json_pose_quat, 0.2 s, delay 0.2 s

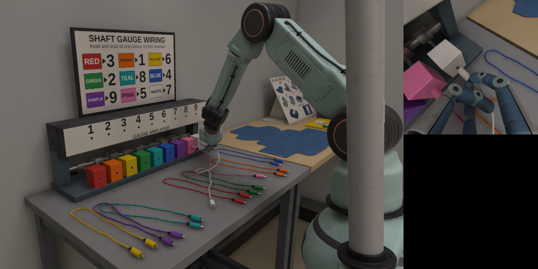R 589 -223 902, 52 -51 -69, -85 -31 -42, 15, tips 0 29 102, 8 1 142, -9 1 143. Base. Camera -174 737 1295, 62 -74 -27, -77 -64 1
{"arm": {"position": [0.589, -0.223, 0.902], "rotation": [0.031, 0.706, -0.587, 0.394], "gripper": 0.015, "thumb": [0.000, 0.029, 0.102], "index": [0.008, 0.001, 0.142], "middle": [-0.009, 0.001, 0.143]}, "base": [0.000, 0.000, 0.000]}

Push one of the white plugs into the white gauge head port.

{"arm": {"position": [0.602, -0.222, 0.905], "gripper": 0.001, "index": [-0.005, -0.001, 0.135], "middle": [0.004, -0.001, 0.135]}}
